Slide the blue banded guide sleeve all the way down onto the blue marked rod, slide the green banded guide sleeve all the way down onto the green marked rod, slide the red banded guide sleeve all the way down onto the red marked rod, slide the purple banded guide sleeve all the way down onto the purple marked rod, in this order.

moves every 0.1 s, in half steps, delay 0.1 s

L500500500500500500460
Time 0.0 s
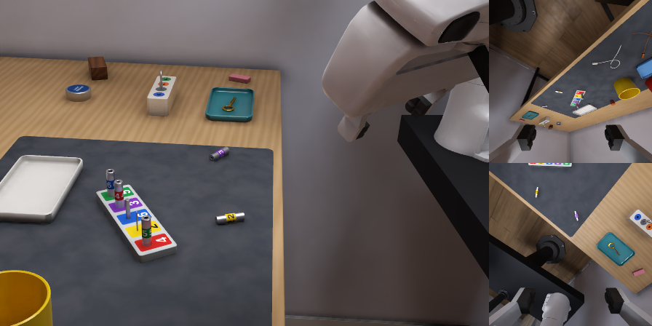C527 R516547501496598479443515581080e625475561 L532556373471591529424497435080e659483389

L492504507496508502460
L479510520491520505460
L460520536485534506500
L446530550479550507500
L435536561477560508461
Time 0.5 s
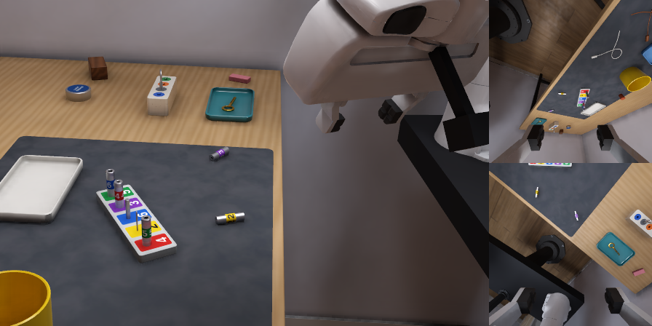C527 R516547501496598479443515581080e625475561 L526559379474593526413489452050e654480386

L433536564476564511500
L430536563478564510500
L430538563477564508500
L432538563479566507500
L434534563481566508500
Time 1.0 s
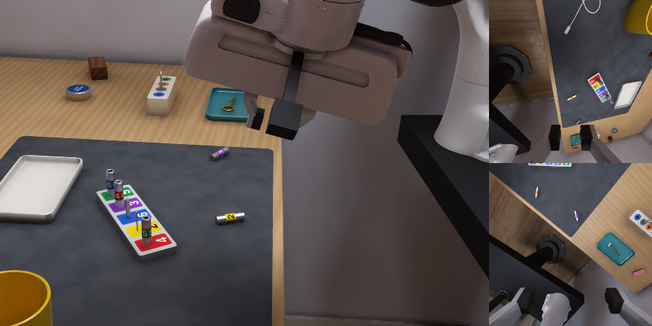C527 R516547501496598479443515581080e625475561 L507569396482597519404479516022e627473373

L432530563483564507500
L430534563484566504500e370544421
L428538564484568504500
L430540568484568504500
L431538565485568501500
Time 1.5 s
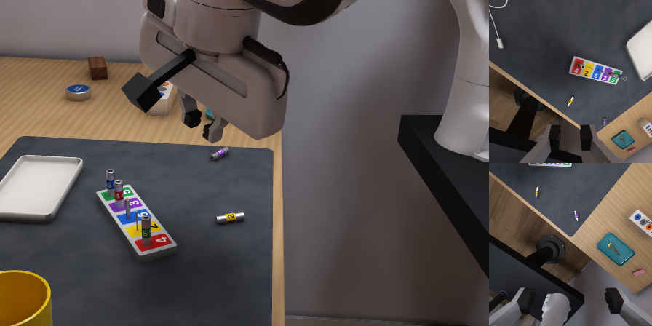C527 R516547501496598479443515581080e625475561 L489578414489599512435483574022e593482352

L430538563487568501500
L430538563487568501500
L432538563488568500500
L431538565490568499500
L430540563489568497500
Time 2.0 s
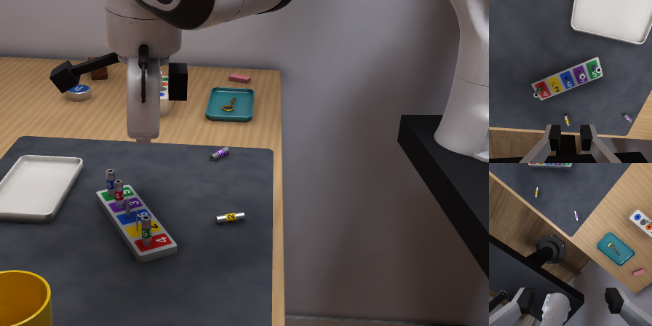C527 R516547501496598479443515581080e625475561 L470588431496600506495494600022e567505358

L440546558489558497500
L456556545493542499500
L471556527496526500500
L486546512
L494530506
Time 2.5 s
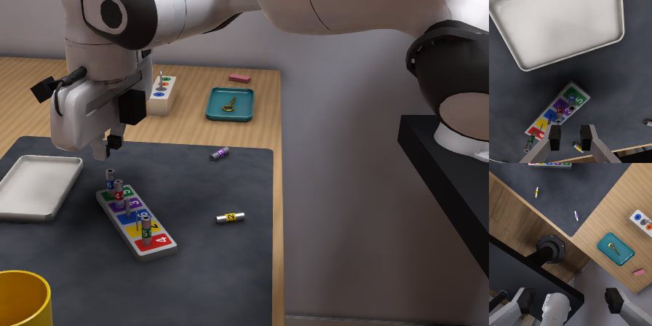C527 R516547501496598479443515581080e625475561 L457602443501600500536499593022e557532377

hold
hold
hold
hold
hold
hold
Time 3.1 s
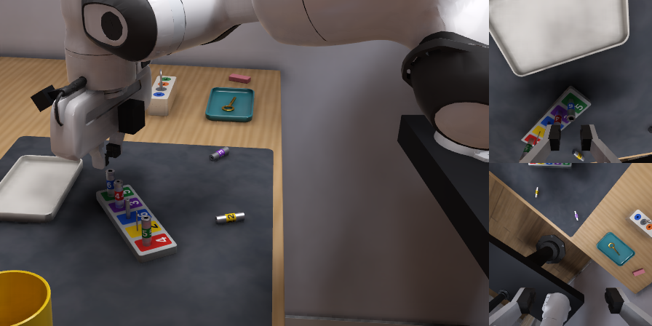C527 R516547501496598479443515581080e625475561 L457604443500600500536500593022e556535378

L503510501
L503522501
L502532499
L500534500
L501532502
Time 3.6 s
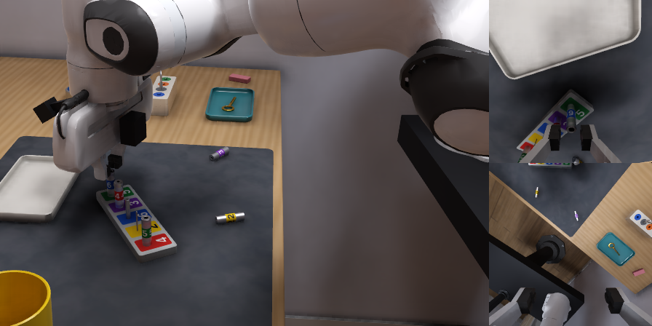C527 R516547501496598479443515581080e625475561 L457609443500600500536500593022e556536378

L501528502
L500524500e496514493
L500518500
hold
L501502502
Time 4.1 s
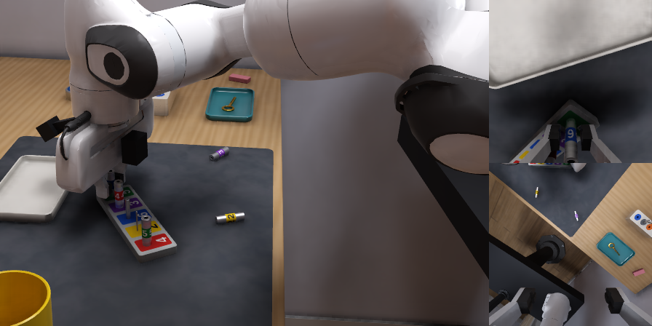C527 R516547501496598479443515581080e625475561 L457616443500600500535500593022e555540378

L500500500500500500478
hold
L500500500
hold
hold
hold
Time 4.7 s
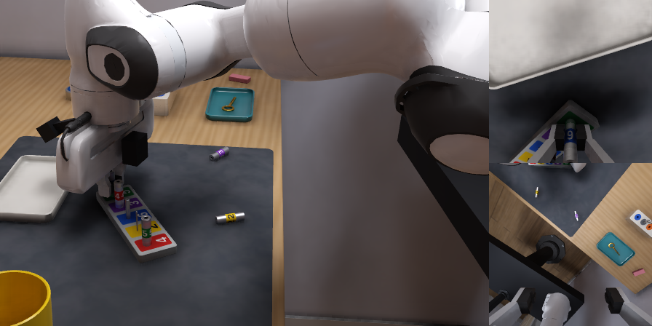C527 R516547501496598479443515581080e625475561 L457616443500600500536500593012e555540378

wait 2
L500486500
L500472500
L500460500
L500462500
L500466500
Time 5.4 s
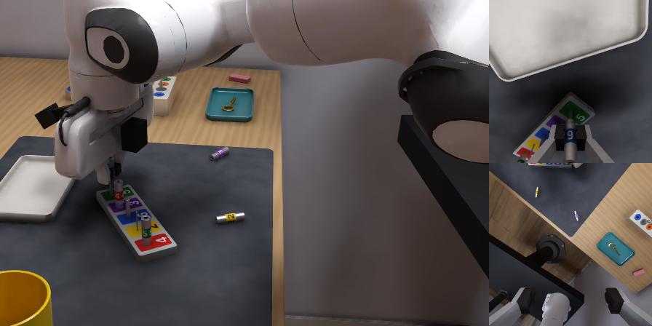C527 R516547501496598479443515581080e625475561 L457609443500600500536500593012e555538377

L501472502
L500484500
hold
hold
hold
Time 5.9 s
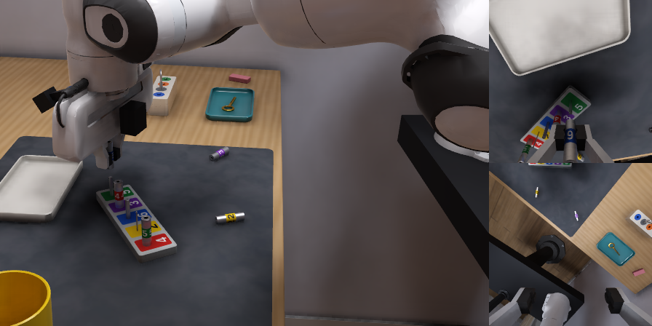C527 R516547501496598479443515581080e625475561 L457605443500600500536500593012e556535377

hold
L505494493
L512490480
L520492462
L528500448
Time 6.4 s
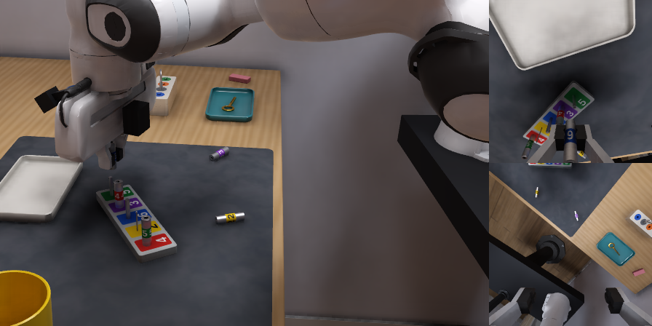C527 R516547501496598479443515581080e625475561 L459603440500600499535501593012e556532375

L530504442
L527508449
L517516468
L508518486e498504483
L504512498
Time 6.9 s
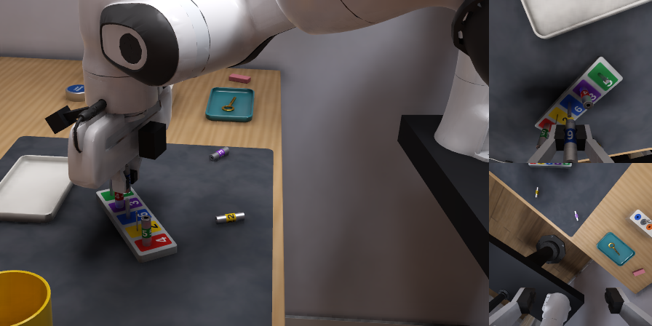C527 R516547501496598479443515581080e625475561 L465606429500600500536500593012e558520361

R500500500
L497498499
L499500498
hold
hold
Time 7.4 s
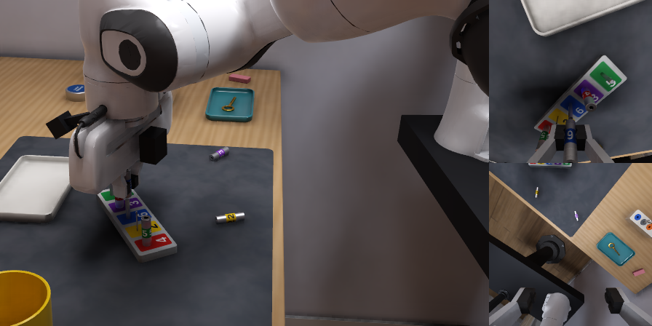C527 R516547501496598479443515581080e625475561 L466607428500600500536500593012e558521360

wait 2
L500502500
L500506500
L500508500
L500508500
L500508500499500503500
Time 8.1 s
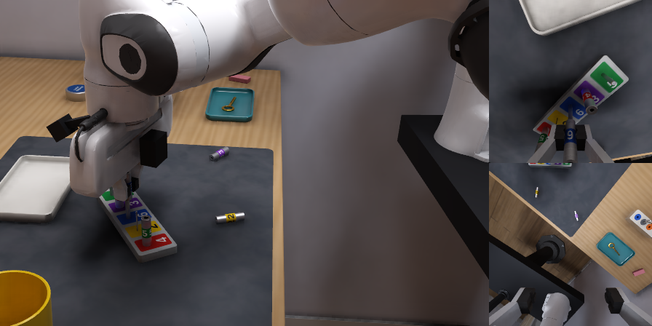C527 R516547501496598479443515581080e625475561 L466608428500600500536500593012e558522360

L500510500
L500512500
L500512500
L500512500
L500512500
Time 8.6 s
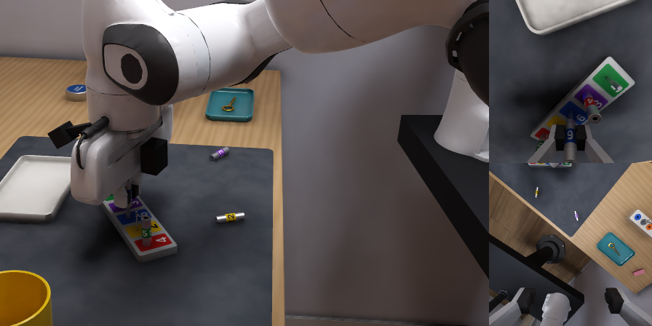C527 R516547501496598479443515581080e625475561 L465611428499600499536501593012e557522361

L500512500
L500510500
L500510500
L500510500
L500512500
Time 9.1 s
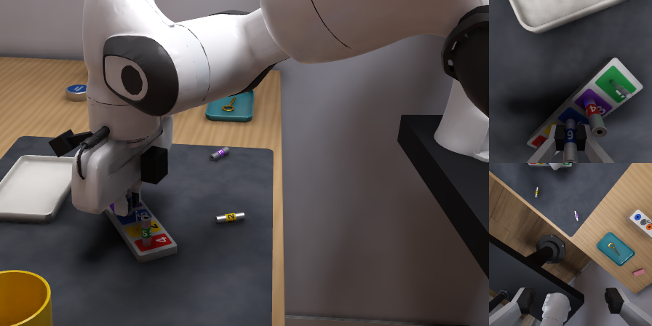C527 R516547501496598479443515581080e625475561 L465614428499600499536501593012e557524361

L500510500
L500508500
hold
hold
L500502500500500500510
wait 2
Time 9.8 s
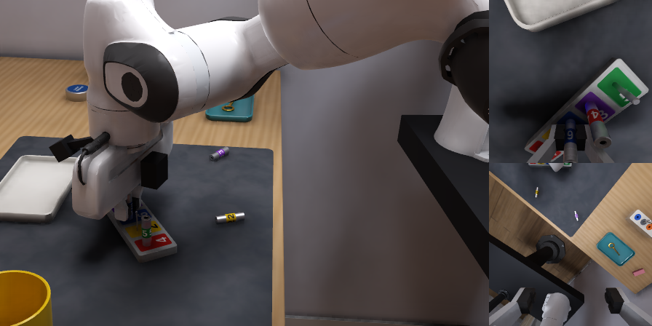C527 R516547501496598479443515581080e625475561 L465616428499600499536501593012e556525361

hold
L500492500
L500478500
L500458500
L502440499
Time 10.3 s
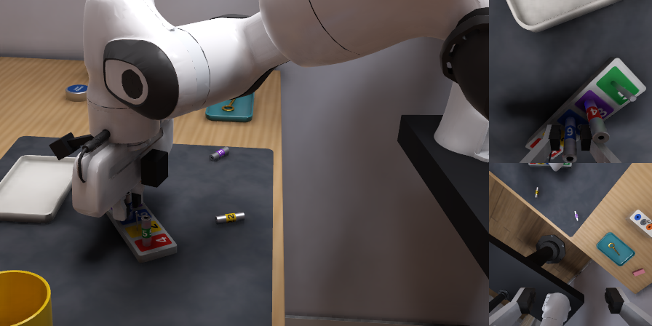C527 R516547501496598479443515581080e625475561 L465614428499600499536501593022e557524361

L509440484
L523458455501500497500
L532482434501500497500e525456445
L532498434e523464446
R500500500 L525510454
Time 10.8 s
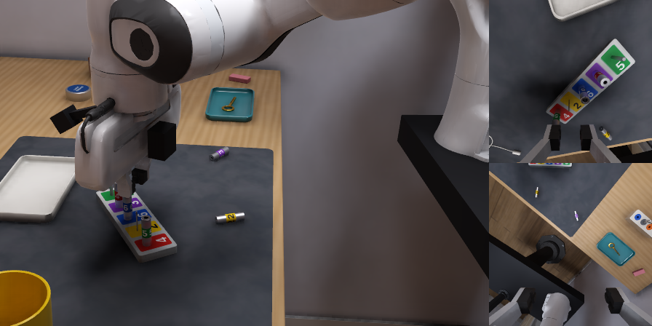C527 R516547501496598479443515581080e625475561 L470602420499600500536501593022e562513353

L513518474
L507518492501500497500
L501510497
hold
hold
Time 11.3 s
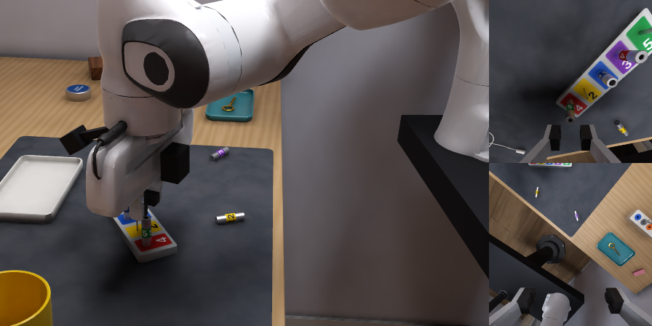C527 R516547501496598479443515581080e625475561 L473605414500600500536500593022e564510349

hold
L500500500
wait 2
L500508500
L500518500
L500528500
L500530500
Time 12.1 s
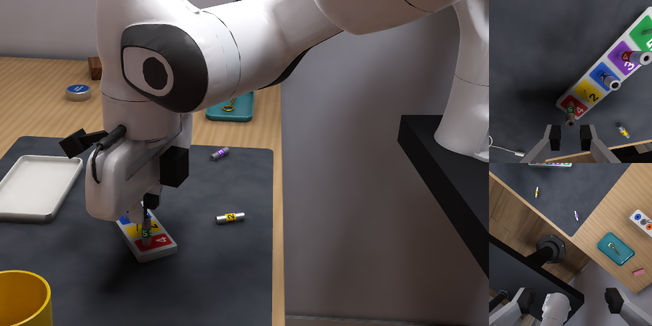C527 R516547501496598479443515581080e625475561 L473607414500600500536500593022e563511349

L500530500
L501528502
L500522500
L499514498
L499508498
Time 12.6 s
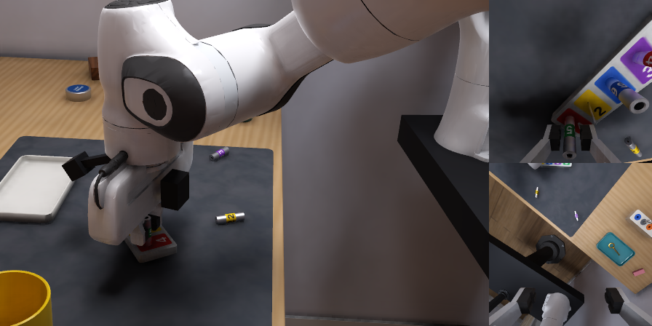C527 R516547501496598479443515581080e625475561 L473615414500600500536500593022e561515349

hold
hold
L501498502500500500478
hold
L500500500
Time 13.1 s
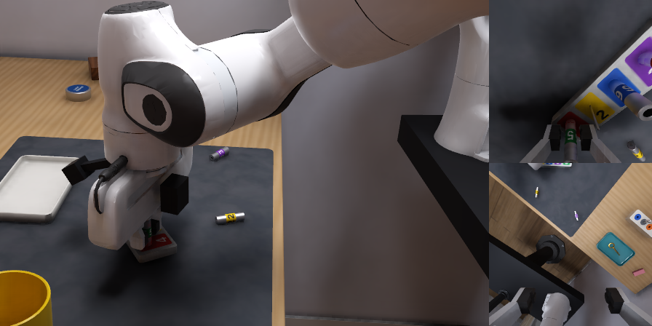C527 R516547501496598479443515581080e625475561 L473615414500600500536500593022e561515349

hold
hold
hold
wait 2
L500486500
L500472500
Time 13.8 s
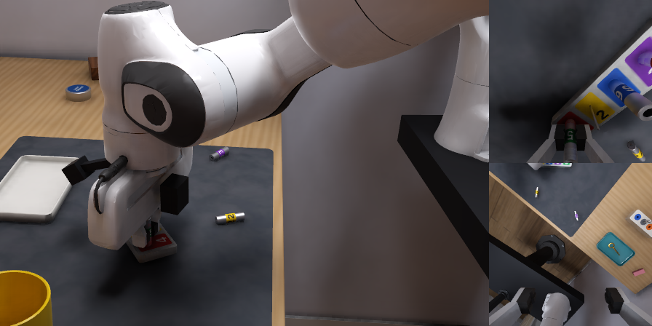C527 R516547501496598479443515581080e625475561 L473616414500600500536500593012e561515349

L500460500
L500462500
L500466500
L500472500
L500484500e503496494
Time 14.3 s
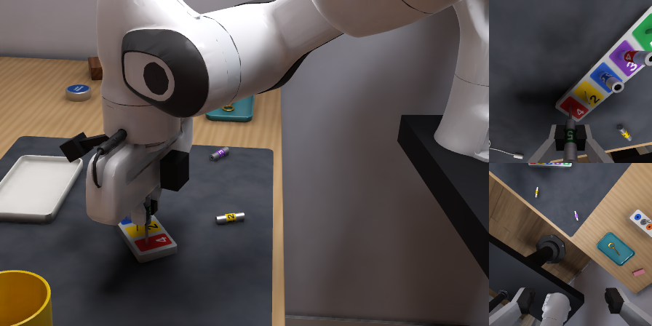C527 R516547501496598479443515581080e625475561 L473607414500600500536500593012e564510349

hold
hold
hold
L494490510
L487484523
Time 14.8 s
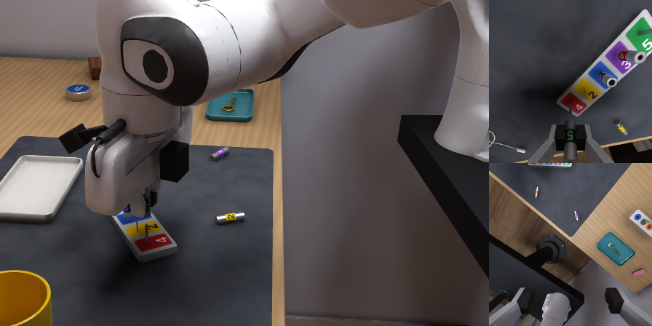C527 R516547501496598479443515581080e625475561 L473605414500600500536500593012e564510349

L475486550
L462496571
L455502584
L451502586
L453504585
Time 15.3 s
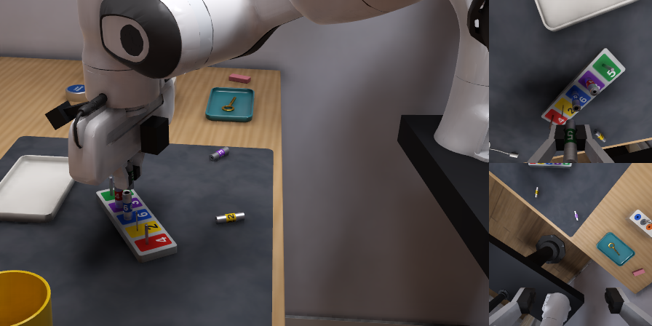C527 R516547501496598479443515581080e625475561 L465602428501600500536499593012e559519360

L461512574
L478522546
L490526519
L495518503
R500500500
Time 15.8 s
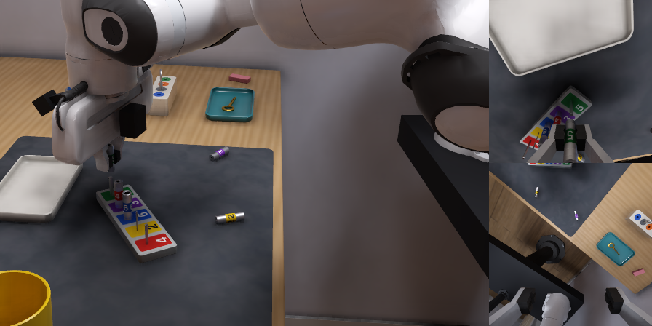C527 R516547501496598479443515581080e625475561 L457606443501600500536500593012e556536378

L500500500
hold
hold
hold
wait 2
L500504500497500499500
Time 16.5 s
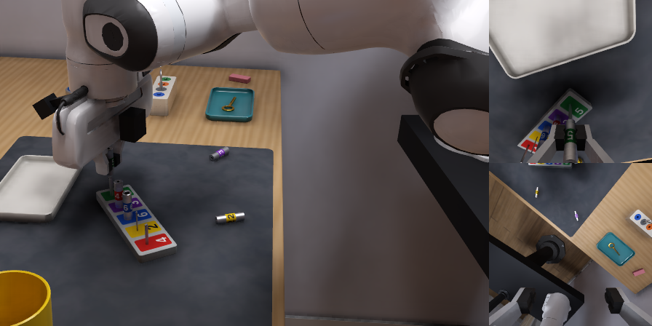C527 R516547501496598479443515581080e625475561 L457607444500600500536500593012e556536378

L500508500
L501508502
L500508500
L500510500
L500512500
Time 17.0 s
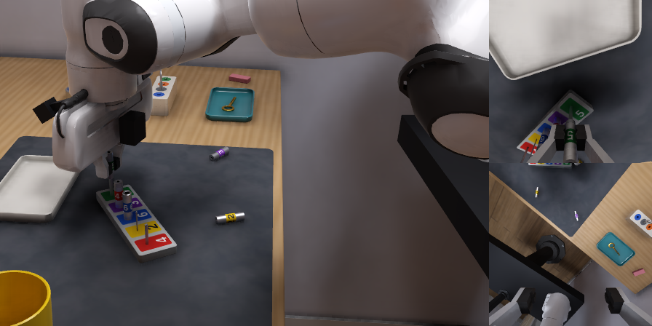C527 R516547501496598479443515581080e625475561 L457608444501600499536501593012e556538379

L500516500
L500522500
L500520500
L500508500
L500508500
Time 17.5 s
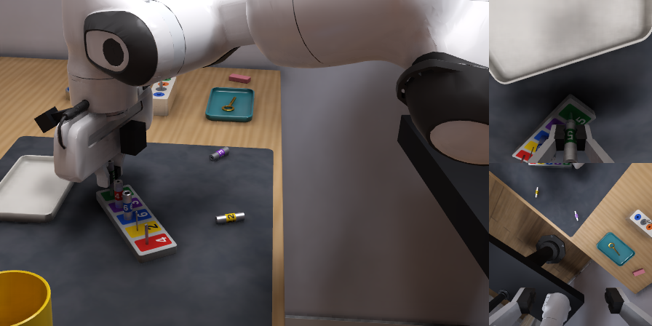C527 R516547501496598479443515581080e625475561 L457612444501600499536501593012e556539379

L500512500
L500512500
L500514500
L500514500
L500510500
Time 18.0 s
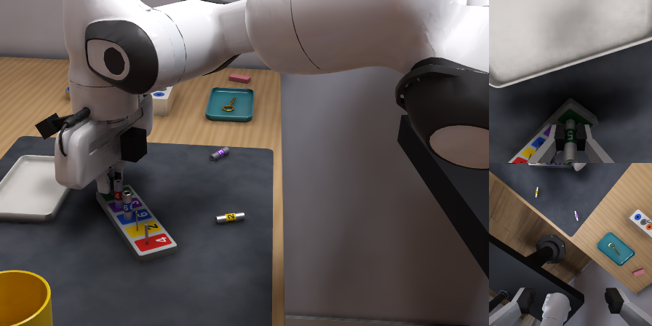C527 R516547501496598479443515581080e625475561 L457615443500600499536501593012e556540379

hold
hold
L500502500
hold
hold
L500502500500500500510
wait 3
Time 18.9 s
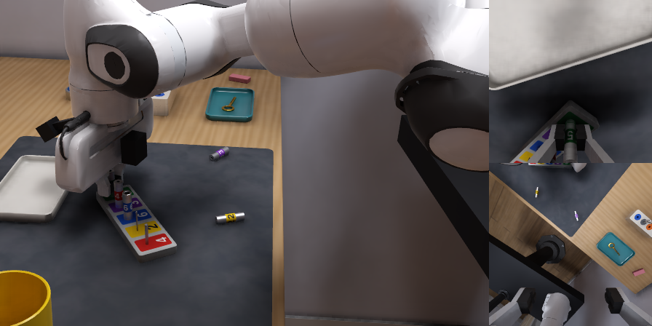C527 R516547501496598479443515581080e625475561 L457616443500600499536501593013e555541379

hold
hold
L498496501
L498484501
L500470500
L501446497
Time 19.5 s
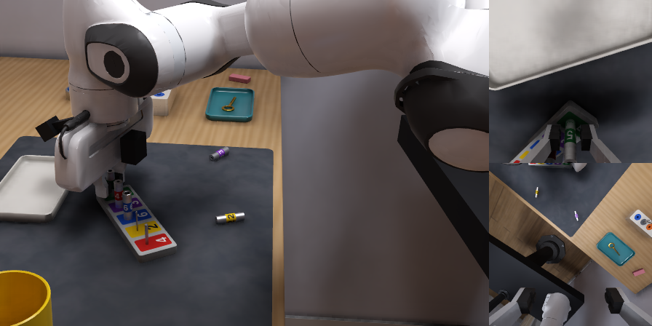C527 R516547501496598479443515581080e625475561 L457615444501600499536501593022e556540380

L504436491e502466483
L513450474
L523480455503500501500
L520506462
L511516483
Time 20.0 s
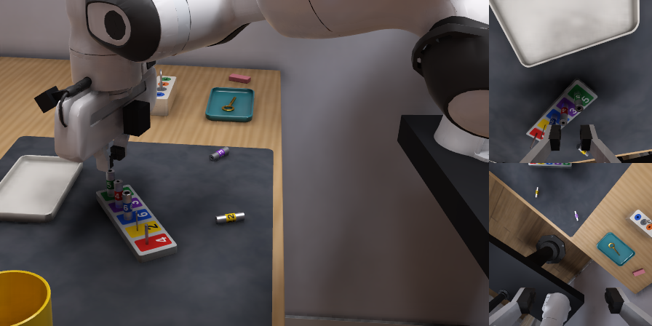C527 R516547501496598479443515581080e625475561 L460603438499600499536501593022e556528371

L505516497
hold
hold
hold
L501500502
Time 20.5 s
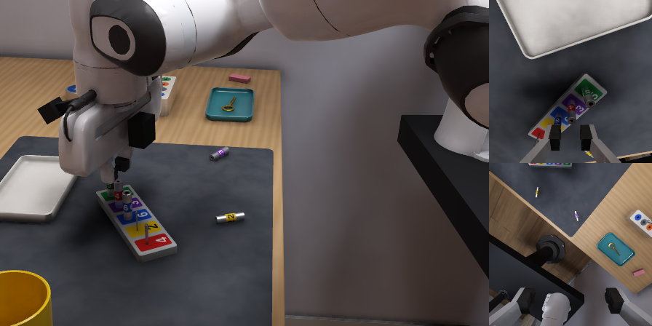C527 R516547501496598479443515581080e625475561 L461605436500600500536500593022e556526368

hold
hold
hold
L500510500
L500520500
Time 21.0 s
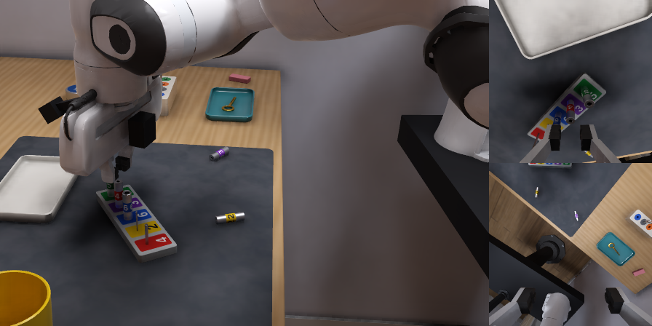C527 R516547501496598479443515581080e625475561 L461605436500600500536500593022e556527368

L500528500
L500530500
L500530500
L499528498
L500520500
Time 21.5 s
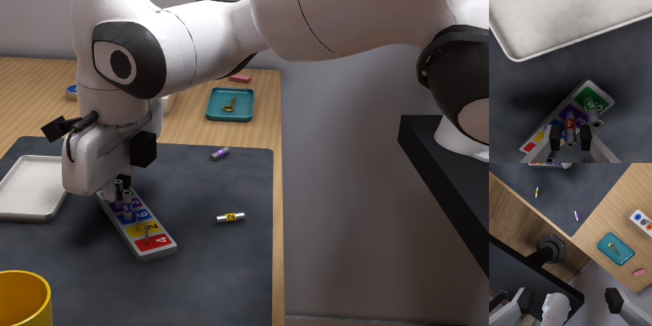C527 R516547501496598479443515581080e625475561 L461613436500600500536500593022e556530368

L500514500
L500506500
hold
hold
L500500500500500500478
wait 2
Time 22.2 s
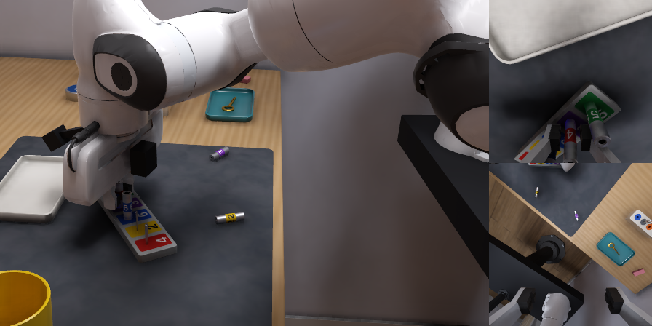C527 R516547501496598479443515581080e625475561 L461616436500600500536500593022e555531369

hold
hold
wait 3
L500486500
L500472500
L499460498
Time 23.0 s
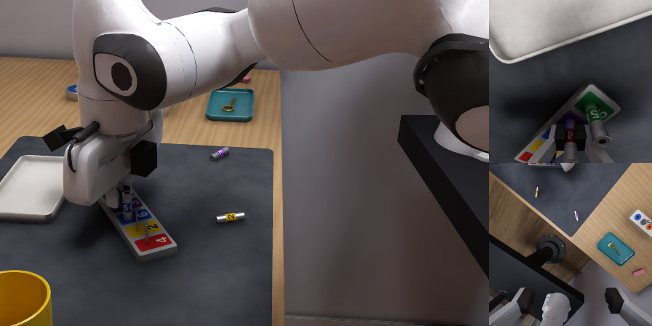C527 R516547501496598479443515581080e625475561 L461615436500600500536500593012e555531369

L500462500
L500466500
L501472502
L500484500
hold
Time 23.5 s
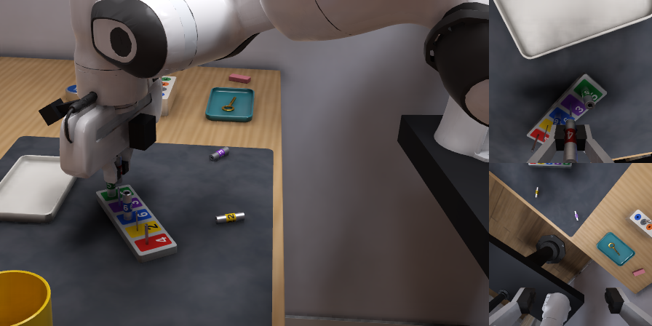C527 R516547501496598479443515581080e625475561 L461605436500600500536500593012e557526368

hold
hold
L507494487e501492481
L516488471
L528488446
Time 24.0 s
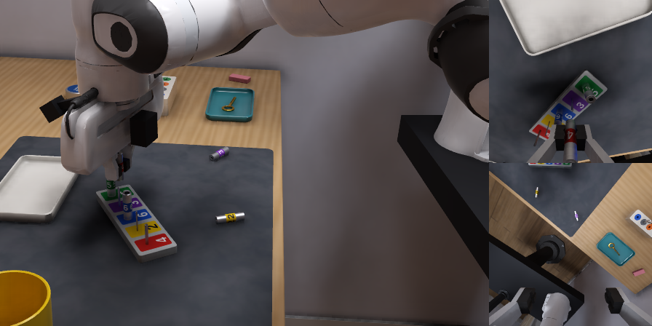C527 R516547501496598479443515581080e625475561 L462604434500600500536500593012e557525367

R500500500 L540496428
L545502416
L542506422
L528516451
R500500500 L513524477
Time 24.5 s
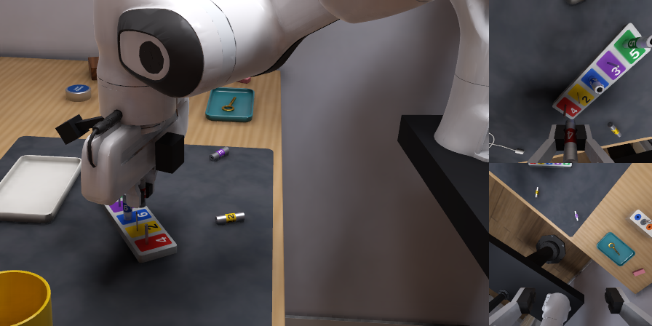C527 R516547501496598479443515581080e625475561 L472604415499600500536500593012e563511351

L505520493
hold
hold
L498500501
hold
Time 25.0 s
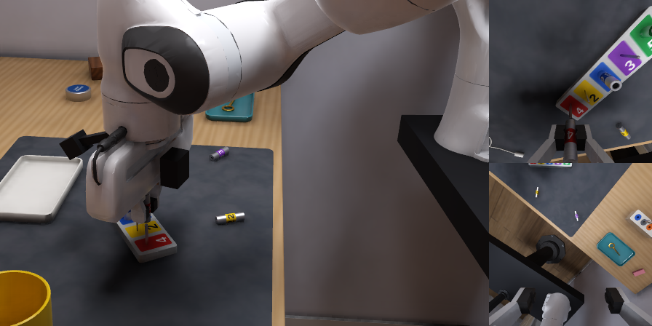C527 R516547501496598479443515581080e625475561 L473607414500600500536500593012e564510349

hold
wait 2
L502504499
L502506499497500499500
L500506500
L501506502
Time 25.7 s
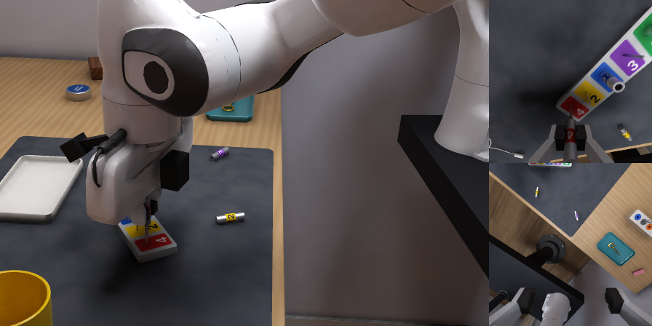C527 R516547501496598479443515581080e625475561 L473608414500600499536501593012e563511349

L502508499
L500512500
L500514500
L500512500e494510494
L500510500
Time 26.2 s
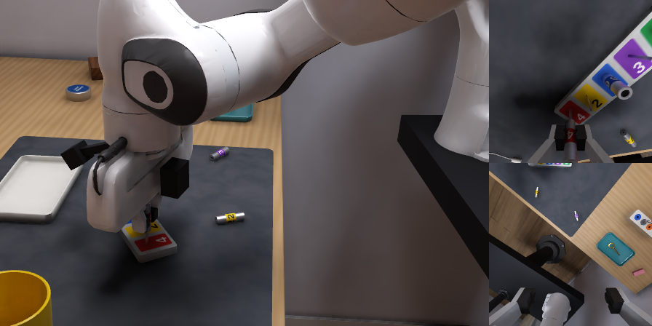C527 R516547501496598479443515581080e625475561 L473610414500600499536501593012e563512350

L500512500
L500512500
L500510500
L500510500
L500510500
